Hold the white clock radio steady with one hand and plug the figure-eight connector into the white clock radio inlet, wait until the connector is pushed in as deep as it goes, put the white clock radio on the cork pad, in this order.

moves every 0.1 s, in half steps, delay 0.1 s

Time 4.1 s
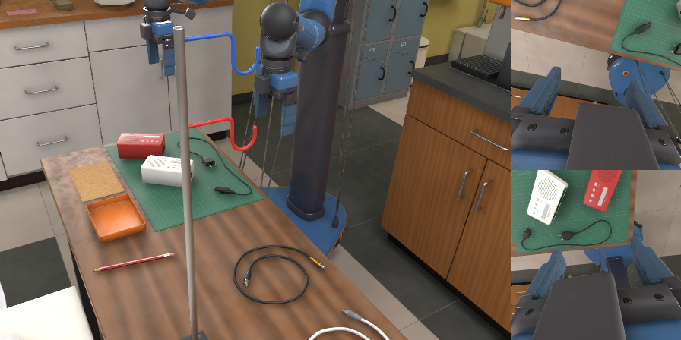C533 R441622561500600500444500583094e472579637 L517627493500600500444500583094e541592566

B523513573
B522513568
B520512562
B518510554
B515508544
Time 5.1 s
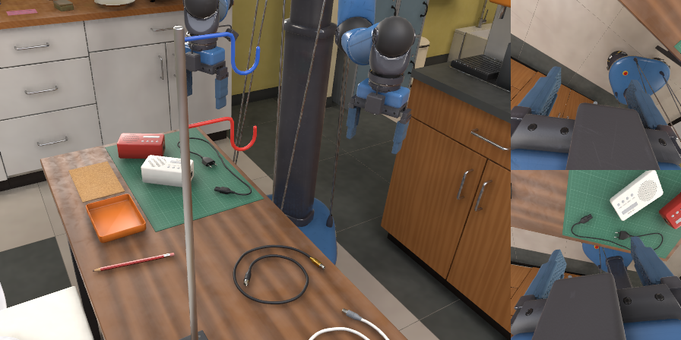C533 R472622514500600500419500558094e475579593 L567627477500600500419500558094e566592553

hold
hold
hold
hold
hold
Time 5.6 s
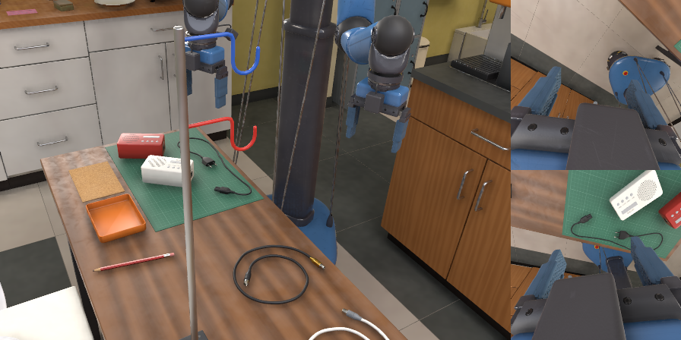C533 R472622515500600500419500558094e475579593 L567627477500600500419500558094e566592553

hold
R488506507501512498500 L469504516499514502460
R476512511502524497500 L437512529498528503460
R470518514503528495500 L421516535498534503460
R466520516503530495500 L417516537497536505460
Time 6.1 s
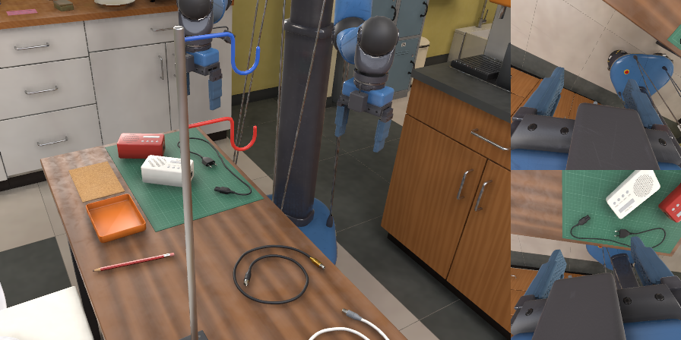C533 R469624516502600501426501567094e474580594 L558629481499600499428499569079e564593557

R466520516505532496500 L416516539497536505468
R469520516505532496500 L417516537497536505500
R467518515503534495500 L418516536497536505500
R467518515503534495500 L420516537497536505500
R470518514503532495500 L420516537497536505500
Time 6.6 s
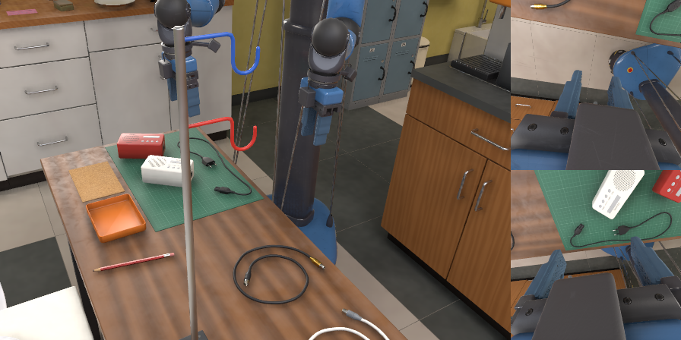C533 R459630520507600503451501587094e469581596 L534634491494600497456500590040e560596566

R470518514503530495500 L421514535498536506500
R470518514502532494500 L423514536500536507500
R471518512502532494500 L425514535500536507500
R471518512502532494500 L426514534501536506500
R472516511500532493500 L426514534501536506500
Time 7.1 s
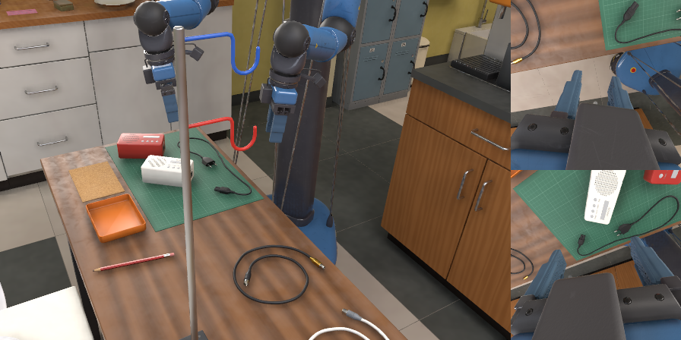C533 R451635524514599502480500598094e465582599 L512638501488599499490499599040e557596570

R472516511499532494500 L425514535498536506500
R471518512500532496500 L424514537500536507500
R471518512502530494500 L426512534500534507500
R473514509502526494500 L436512530500530504500
R485508505499516497500 L462508519501518503500
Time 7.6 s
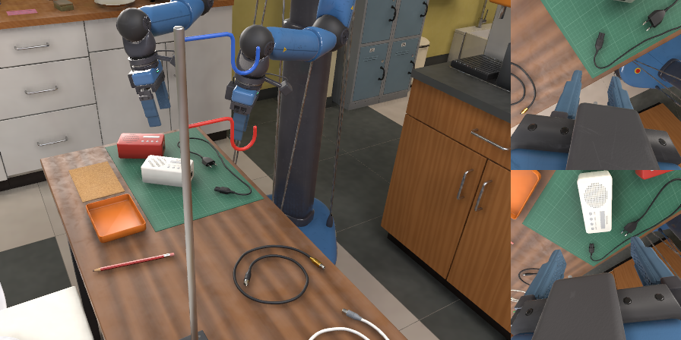C533 R443640527520598498511500599094e461584603 L492642511484599504524500597040e552595569

R496502502 L488502507
hold
L503498499
hold
hold
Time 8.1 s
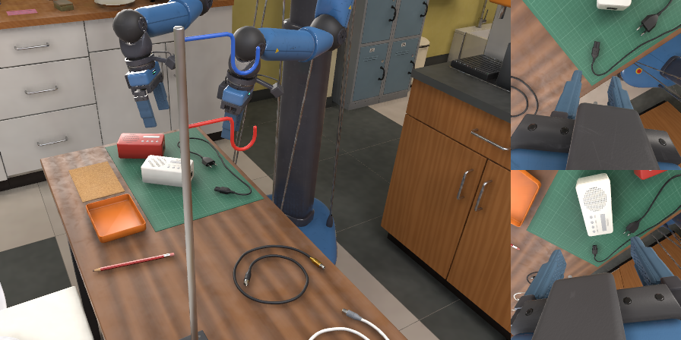C533 R442641527521598497515500599094e460584604 L489643512483598505529500596040e551595569

R500504500 L500502500
R500514500e499512497 L500512500e500514500
R500526500e498530499 L500528500e500530500
R500538500e500540500 L500540500e500540500
R500548500e500540500 L500548500e502542501
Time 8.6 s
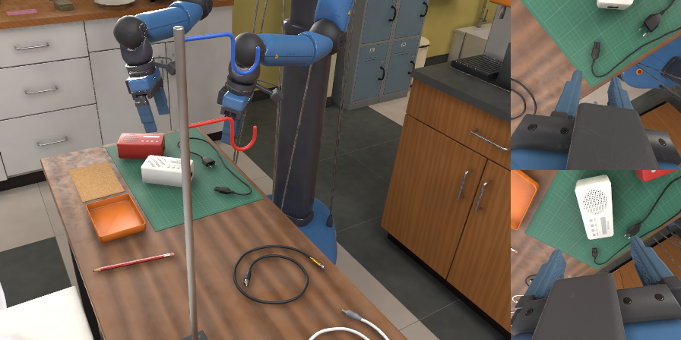C533 R442645528521598497515500599094e460587604 L488648512483598505529500596040e551598569

R500548500e500540500 L500548500e502540501
R500542500e500538500 L500542500e502540501
R500536500e500538500 L500536500e500538500
R500536500e500538500 L500536500e500540500
R500538500e500540500 L500538500e502540501
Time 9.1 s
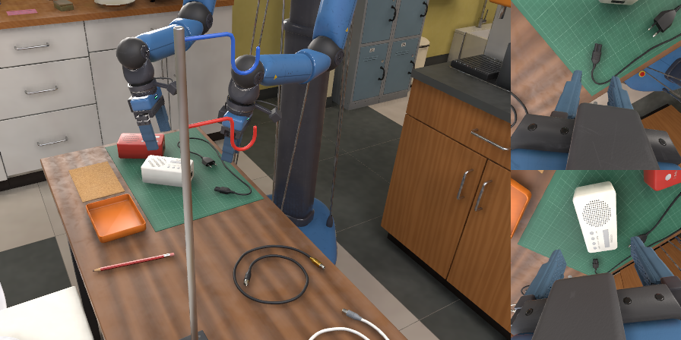C533 R442658527521598497515500599094e460598604 L488660512483598505529500596040e551609569

R500540500e500540500 L502540501e502540501
R500540500e500540500 L502540501e502540501
R499538502e500540500 L500538500e500540500
R501532503e500540500 L500532500e500540500
R502520501e500534500 L500520500e498534499
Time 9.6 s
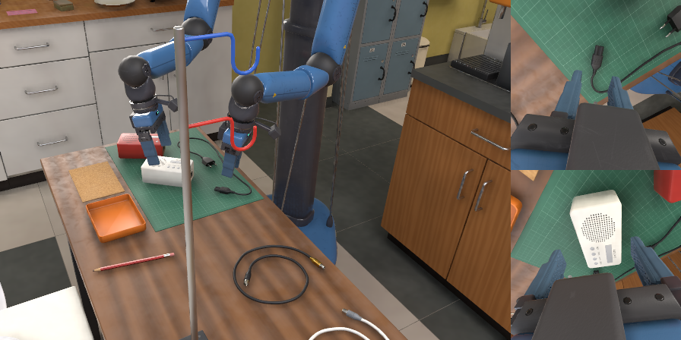C533 R442669527521598497515500599094e460610604 L489671512483598505529500596040e551621569

hold
R500500500
hold
hold
R493524507502502501500 L492526505
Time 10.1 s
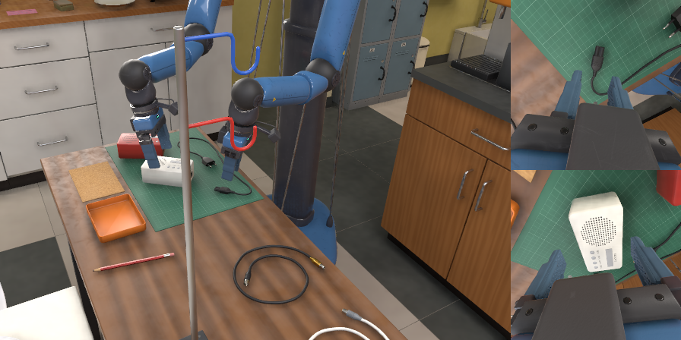C533 R442671527521598497515500599094e460614604 L489673512483598505529500596040e551625569

R489548514502504501500 L486552508500502500500
R491554511500504500500 L490556505
R497548505 L494546501
R501538503 L499536502
R502528501 L502528501
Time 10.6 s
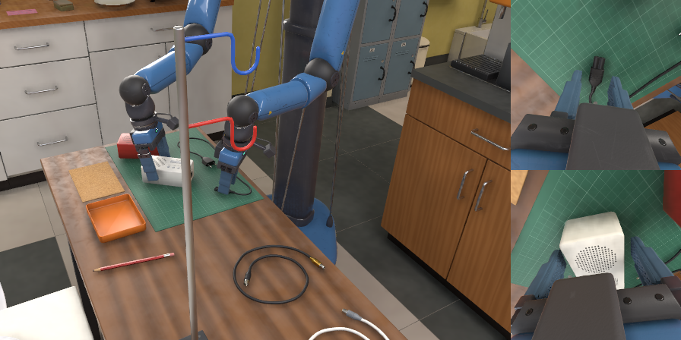C533 R440683530521598497517500598094e459614604 L486685513484599505530500595040e550625569

R500514500 L502514501
hold
hold
R500500500500500500460 L500500500500500500461
R500500500500500500460
R502498501500500500460 L500500500
